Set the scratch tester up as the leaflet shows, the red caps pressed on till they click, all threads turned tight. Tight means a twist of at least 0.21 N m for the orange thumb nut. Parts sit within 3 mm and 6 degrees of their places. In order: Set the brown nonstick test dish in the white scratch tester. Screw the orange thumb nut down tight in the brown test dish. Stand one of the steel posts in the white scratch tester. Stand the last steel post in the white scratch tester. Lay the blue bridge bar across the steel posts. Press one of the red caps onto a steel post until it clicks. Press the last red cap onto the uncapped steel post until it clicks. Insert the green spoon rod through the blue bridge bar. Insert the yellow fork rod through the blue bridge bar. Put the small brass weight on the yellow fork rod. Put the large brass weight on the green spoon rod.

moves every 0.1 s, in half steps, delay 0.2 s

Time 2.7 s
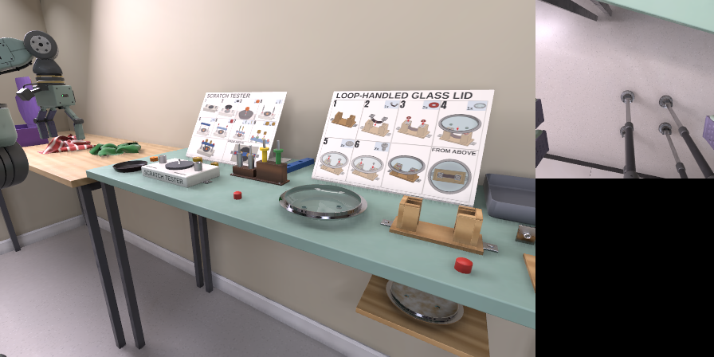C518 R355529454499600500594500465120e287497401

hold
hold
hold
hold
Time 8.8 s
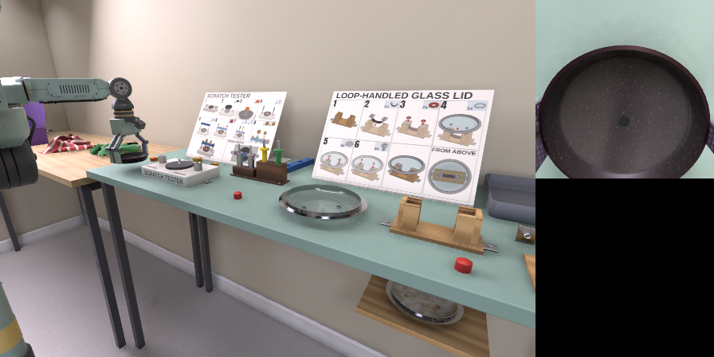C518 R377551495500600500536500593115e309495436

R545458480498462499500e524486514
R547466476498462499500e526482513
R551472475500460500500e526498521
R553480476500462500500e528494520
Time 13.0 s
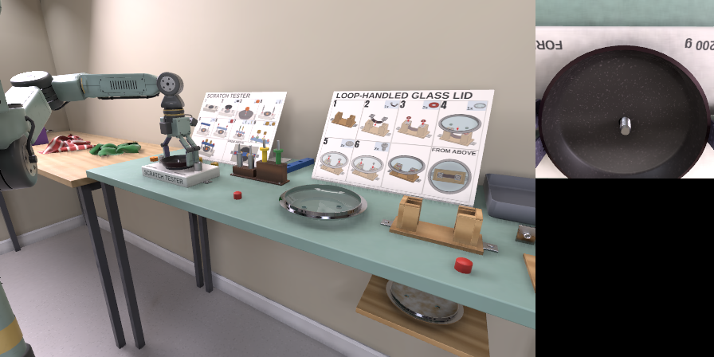C518 R427553472500600500418500557120e338495455

R467424540500492500460
R451430561500488500460
R440448575500486500460
R432468584499486502460
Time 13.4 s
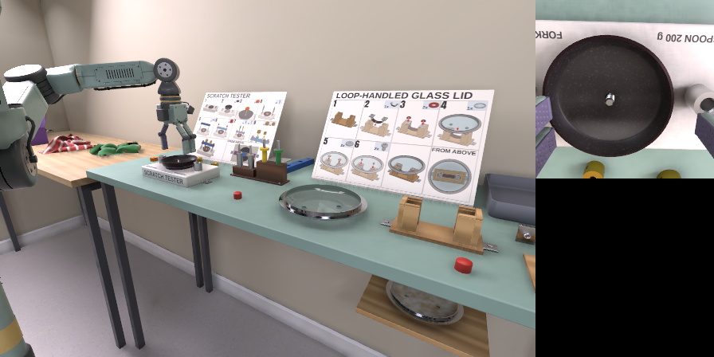C518 R422539478500600500415500553103e335490452

R427484590499484502460
R429496592502484501468
R429504592502484501500
R427512590502484501500
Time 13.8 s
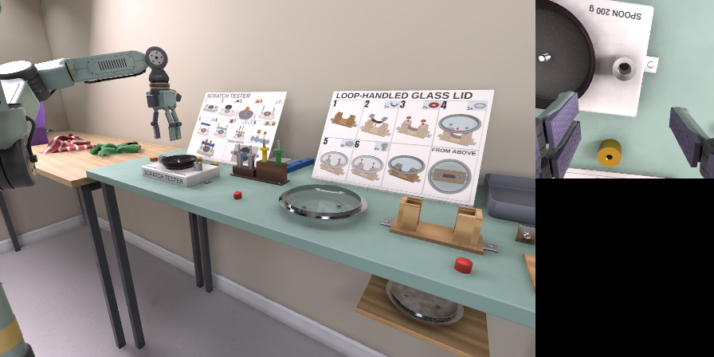C518 R407533496500600499410500543066e332490450

R430522590502486501500
R434540585502486501500
R443556574502486501500
R450566562502488501500
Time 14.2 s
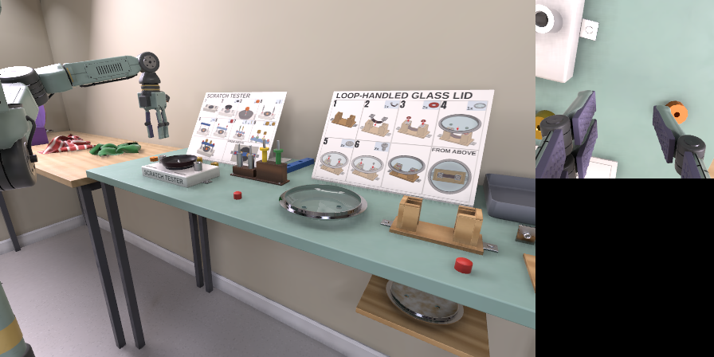C518 R392536515500600499406500533048e331495452

R466566545503492500500
R483552525
R493536512502498501500
R500518503
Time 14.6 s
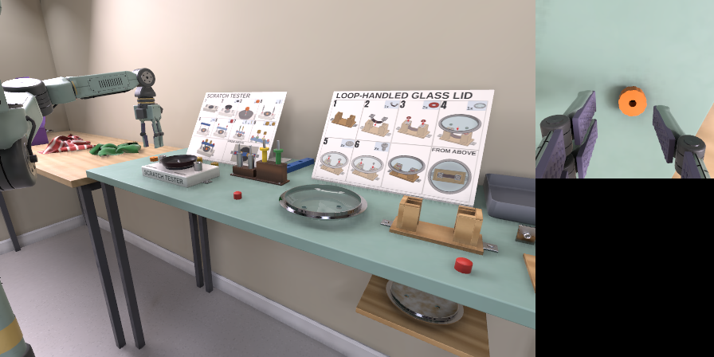C518 R382549527500600500403500526048e330502454

hold
R500500500
hold
R500500500
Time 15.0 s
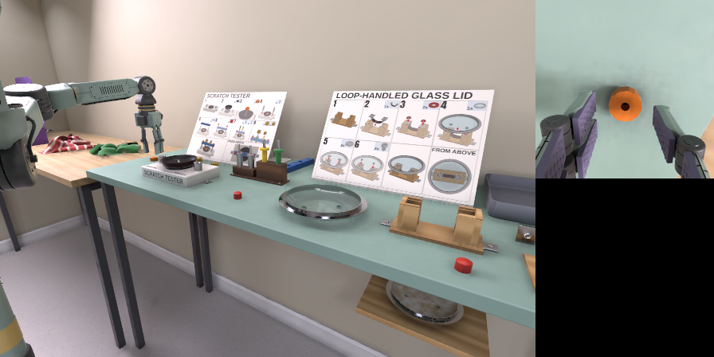C518 R382552527500600500403500525048e330503455

R500508500
R500518500
R500526500
R500528500
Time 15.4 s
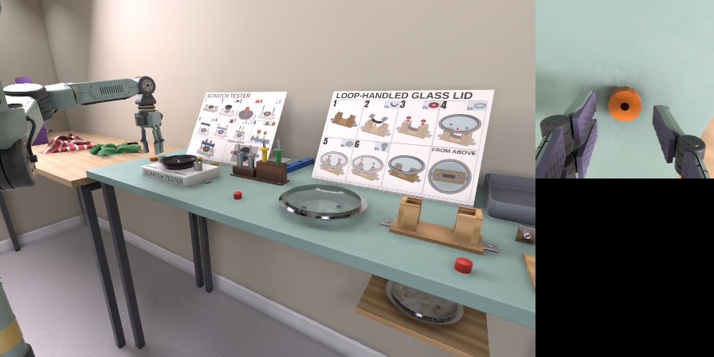C518 R382553528500600500403500525048e330504455

R500524500
R500516500500500500473
R500510500
hold
